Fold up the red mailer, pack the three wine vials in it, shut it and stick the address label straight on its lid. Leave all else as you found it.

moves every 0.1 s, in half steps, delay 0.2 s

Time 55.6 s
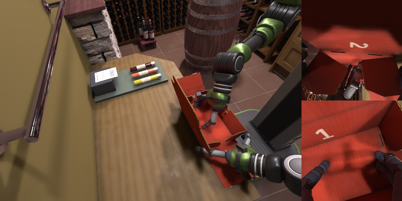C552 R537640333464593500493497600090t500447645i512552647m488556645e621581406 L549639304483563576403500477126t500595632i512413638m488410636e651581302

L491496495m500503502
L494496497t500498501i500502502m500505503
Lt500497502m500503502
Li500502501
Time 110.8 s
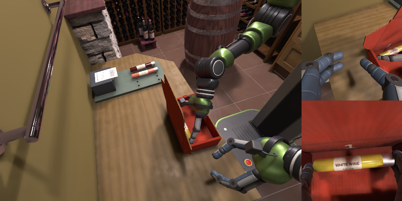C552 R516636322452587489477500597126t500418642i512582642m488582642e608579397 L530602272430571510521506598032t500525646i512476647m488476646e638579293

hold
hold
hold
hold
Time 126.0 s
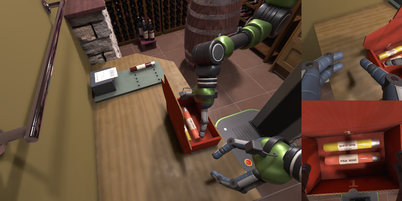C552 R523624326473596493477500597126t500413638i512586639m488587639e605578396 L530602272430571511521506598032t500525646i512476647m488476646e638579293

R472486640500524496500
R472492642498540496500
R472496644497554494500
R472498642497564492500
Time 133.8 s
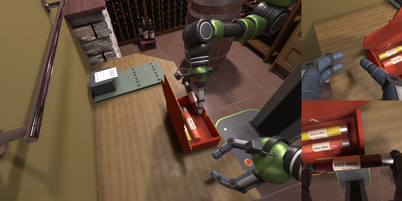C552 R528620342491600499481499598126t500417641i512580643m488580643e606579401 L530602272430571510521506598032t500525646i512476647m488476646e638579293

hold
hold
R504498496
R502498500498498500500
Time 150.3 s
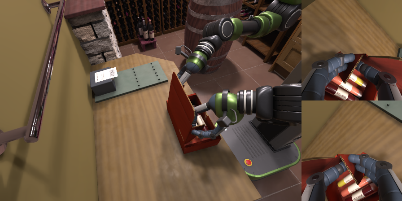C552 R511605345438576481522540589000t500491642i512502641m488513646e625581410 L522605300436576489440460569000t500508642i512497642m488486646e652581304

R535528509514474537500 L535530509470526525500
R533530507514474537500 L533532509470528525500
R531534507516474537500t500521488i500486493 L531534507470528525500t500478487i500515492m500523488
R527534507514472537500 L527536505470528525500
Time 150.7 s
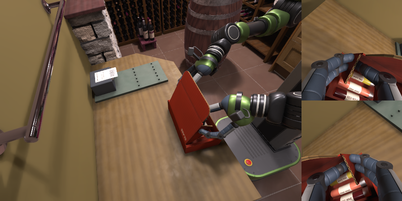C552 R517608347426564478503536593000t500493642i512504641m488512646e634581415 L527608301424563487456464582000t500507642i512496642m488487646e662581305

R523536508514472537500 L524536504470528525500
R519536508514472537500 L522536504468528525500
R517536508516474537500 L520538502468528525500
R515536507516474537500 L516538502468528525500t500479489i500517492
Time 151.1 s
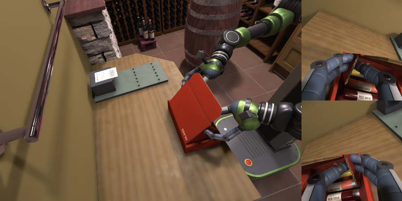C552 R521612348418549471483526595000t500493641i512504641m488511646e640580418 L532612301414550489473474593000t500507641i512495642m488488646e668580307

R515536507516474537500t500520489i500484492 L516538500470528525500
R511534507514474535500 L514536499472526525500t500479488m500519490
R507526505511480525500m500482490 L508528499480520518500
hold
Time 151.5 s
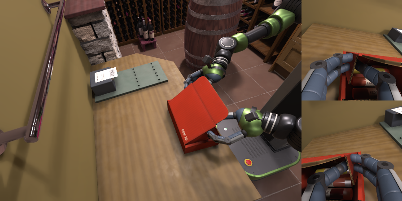C552 R524616349414535463466513593000t500492642i512505642m488508645e643579418 L535616301406535495490487599000t500508642i512495642m488491645e670580308

Lt500477487i500519491m500516492
hold
R498506500t500522487i500483491m500485492
hold
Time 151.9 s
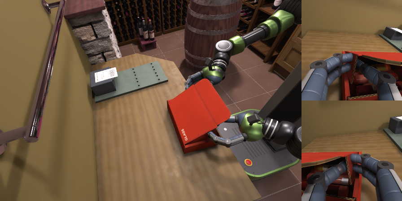C552 R524618350413528459459506591000t500492643i512505642m488507644e643579417 L536618301404528499497493600000t500508643i512495642m488493644e669580308

R500500500500500500500
hold
hold
L500506500
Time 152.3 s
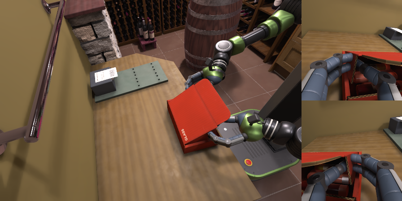C552 R524618350413527459459506591000t500492642i512505642m488507644e643579417 L536618301404528499497493600000t500508643i512495642m488493645e669580308

Rt500519490i500484492m500487494
Rt500508496i500493497m500495497
Rt500499500i500501500m500501500 Lt500477486i500520490m500514492
Rt500498500i500502500m500502500
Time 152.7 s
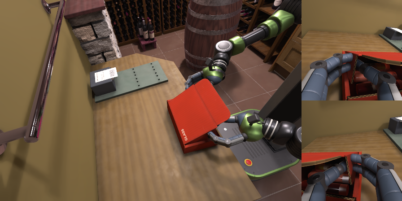C552 R524618350413527459459506591000t500491643i512505642m488507644e643579417 L536618301404528499497493600000t500508643i512495642m488493645e669580308

Rt500498500i500503500m500503500
Rt500497500i500504501m500504500
hold
Rt500498500m500504500
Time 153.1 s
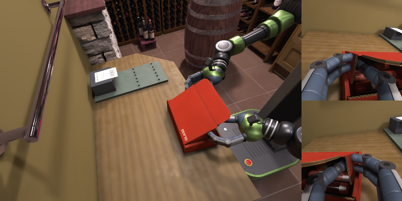C552 R524618350413528459459506591003t500488643i512508642m488510645e643579417 L536618301404528499497493600000t500508643i512495642m488493645e669580308

Rt500496501i500505502m500505501
Rt500495501i500507503m500505501
Rt500495502i500507503m500504502
Rm500503501
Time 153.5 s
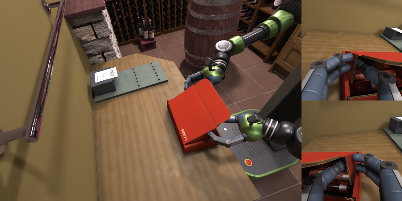C552 R524618350413528459459506591011t500485644i512512643m488515645e643579417 L536618301404528499497493600000t500508643i512495642m488493645e669580308

R500500500t500498501i500503501m500502501
Ri500502501 Li500520489m500514493
hold
hold
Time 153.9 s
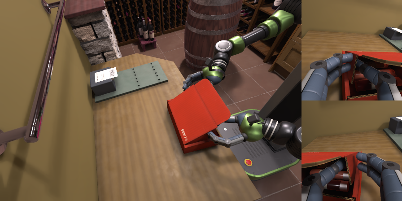C552 R524618350413528459459506591020t500481645i512518646m488518646e643579417 L536618301404528499497493600000t500508643i512495642m488493645e669580308

hold
hold
R500500498
R500500498502498498500
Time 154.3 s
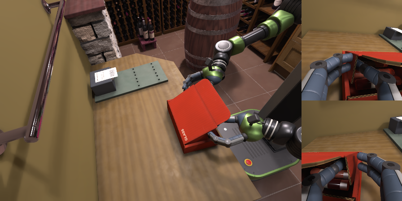C552 R524618350413528459459506591021t500481645i512519646m488518647e643579417 L536618301404528499497493600000t500508643i512495642m488493645e669580308

hold
hold
R500500500500500500500
Li500521488m500513493
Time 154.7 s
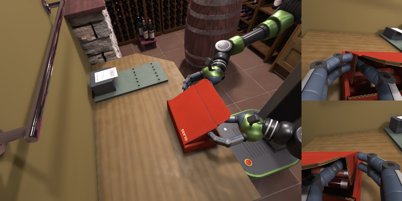C552 R524618350414529458458506591021t500481645i512519646m488518647e643579417 L536618301404528499497493600000t500508643i512495642m488493645e669580308

hold
R506500501t500493500i500507500m500507500
R519502504t500484500i500515500m500516500
R537502508t500477500i500523500m500523500
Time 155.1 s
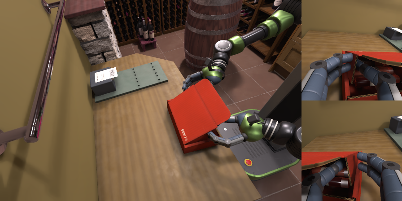C552 R524618350414529458458506591021t500480645i512519646m488519647e643579417 L536618301404528499497493600000t500508643i512495642m488493645e669580308

R562500514t500477500i500524500m500523500
R573492531502498496500m500516500
R565474566508490481500
R543450586516482464500i500503500
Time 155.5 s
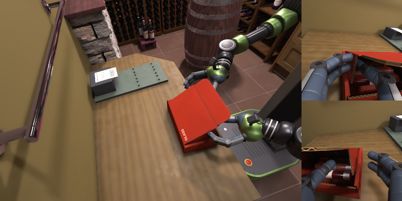C552 R530619351414529458458506591069t500456646i512543647m488542647e647578418 L536619301404528499497493600000t500508643i512495642m488493645e669580308

R516426579525476449500
R491408551532474438500
R469394511536472434500
R459400474538474434500
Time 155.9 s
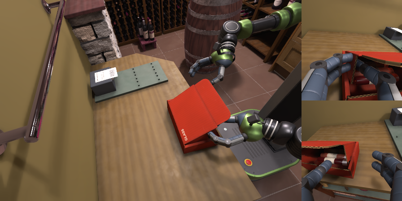C552 R537611361425546453450508586079t500451645i512548647m488547647e656576415 L536618301404528499497493600000t500508643i512495642m488493645e669580308

R461430436534476440500
R470464406529478449500
R481494387524480455500 Li500522487m500512494
R486514379520482460500t500499500
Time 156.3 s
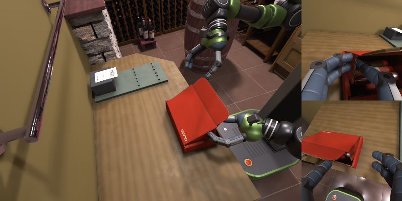C552 R532598357453576455441511580079t500452645i512548647m488547647e633581412 L535618301404528499497493600000t500508643i512495642m488493645e669580308

R492524378518484464500
R493524392515486470500
R499516426510490481500
hold
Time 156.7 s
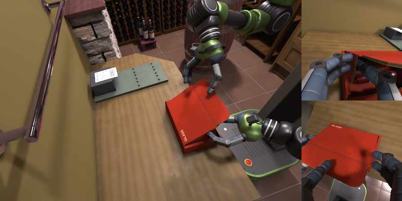C552 R530601339475589461437516576079t500451645i512548647m488547647e611580405 L535619301404528499497493600000t500508643i512495642m488493645e669580308

R503502486502498496500
hold
hold
hold
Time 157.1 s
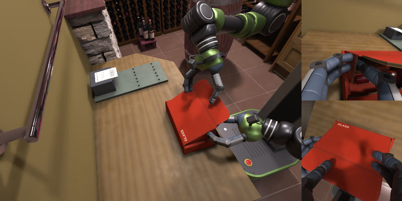C552 R530602332482591463435517574080t500451645i512548647m488547647e604578400 L535619301404528499497493600000t500508643i512495642m488493645e669580308

L502498500500500500500
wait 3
Rt500495500i500505500m500506500 Lt500483491i500516491m500508496
Rt500487500i500513500m500514500 Lt500495498i500505498m500502499
Rt500481500i500519500m500519500 Lt500501500i500499500m500499500
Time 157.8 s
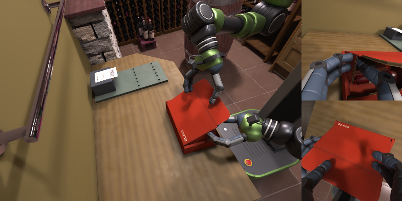C552 R530603332483591463436518574080t500451645i512548647m488548647e604578400 L535619301404528499496493600000t500508643i512495642m488493645e669580308

Lt500502500i500498500m500498500
Lt500503500i500497500m500497500
L500500502t500504500i500495501m500495500
Lt500506501i500491503m500493501
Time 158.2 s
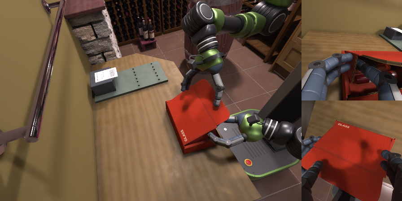C552 R530603332482591463435518574117t500432646i512566647m488566647e604578400 L535619301404528499497493600002t500511644i512493642m488491645e669580308

Lt500506501i500492503m500493501
Lt500505501i500494503m500495501
Lt500503501i500496502m500497501
Lt500502501m500498501
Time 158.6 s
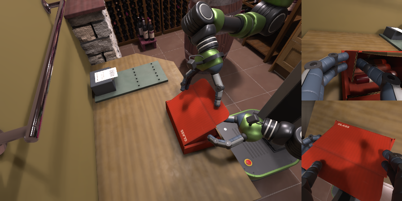C552 R530603332483591463436518574119t500431645i512567647m488567647e604578400 L535619301404528499497493600016t500517644i512485645m488484646e669580308

hold
hold
Li500499500
hold
hold
R504498502
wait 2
R502500502t500499500
hold
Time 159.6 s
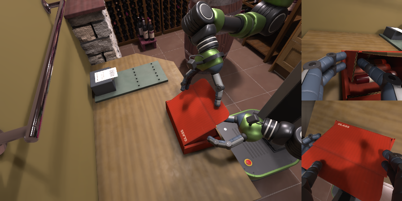C552 R530602332482591463436518574119t500431645i512567647m488567647e604578400 L535619301404528499497493600021t500520645i512481646m488481647e669580308

hold
L504498502t500501500i500499500m500499500
L517500504498500498500t500510500i500491500m500490500
L533500509t500518500i500482500m500482500
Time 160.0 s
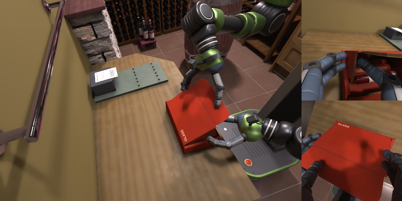C552 R530603332483591463436518574120t500430645i512567647m488567647e604578400 L535619301404528499497493600021t500520645i512481646m488481647e669580308

L558500514t500524500i500476500m500476500
Rt500501500 L576498514t500526500i500473500m500473500
L573494489501500494500t500523500i500476500m500476500
L562490458501500486500
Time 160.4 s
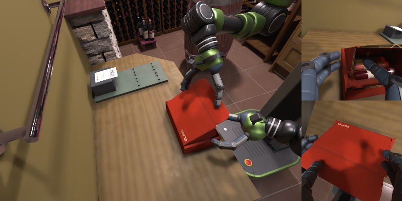C552 R530603332483591463436518574120t500430645i512567647m488567647e604578400 L539619302404529499497494600053t500536646i512466647m488466647e673580309

L549488431502500480500
L534490420502498476500
R500506500500494502500 L490496419500498464500
R502514500502488502500 L440502420501496454500
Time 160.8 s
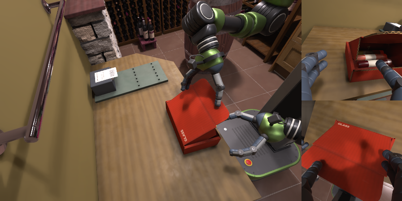C552 R530602332482591463436518574119t500431645i512567647m488567647e604578400 L549618298406534499497494600098t500558646i512443647m488443647e679578314

R506522501504486504500 L400506422502496443500
R510526501504486504500 L382508423502494439500
R514530501505488506500 L374508424502494438500
R518530502505488506500 L374510426502494438500
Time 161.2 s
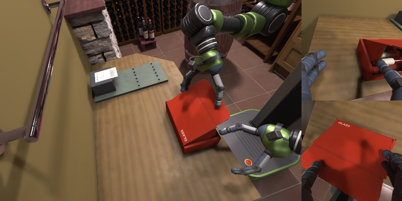C552 R530604332483591463432517572120t500430645i512567647m488567647e603578400 L544619285416554498494494600099t500559646i512442647m488442647e667581310

R518530502505488508500 L371512441503496433500
R518530502505488508500 L369516459503494431500
R516530500505488508500 L375522497503494429500
R514530501505488508500t500501501 L387528532503494431500
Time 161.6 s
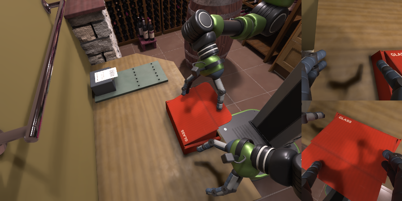C552 R532609332483592464427513567119t500431645i512567647m488567647e605578401 L524622274438579498490495599099t500559646i512442647m488442647e638579296

R512530501505488508500 L409528574502496441500
R512530501505488508500 L430526604500498456500
R512530501505488510500 L453522627499500474500
R512530499503488510500 L470520638
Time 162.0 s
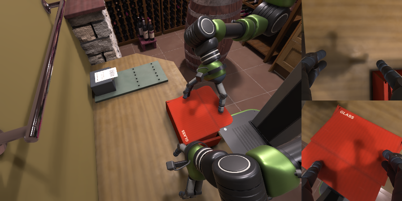C552 R534614332482592465423509563119t500431646i512567647m488567647e607579401 L506627276471596498486498599099t500559646i512442647m488442647e606565287

R512532499503488512500 L478518643
R510532497503488512500 L482516641
R506524497t500500499 L485512610
R504514500503494506500 L493508567
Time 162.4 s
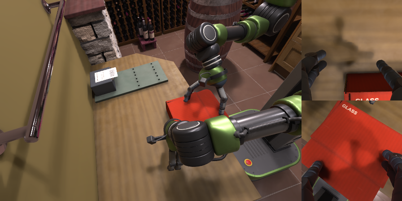C552 R535619331480592466419504558118t500432646i512567647m488567647e608579401 L499631296483598497486500599099t500559646i512442647m488442647e595558294

R502506500t500499499
hold
hold
Rm500501499
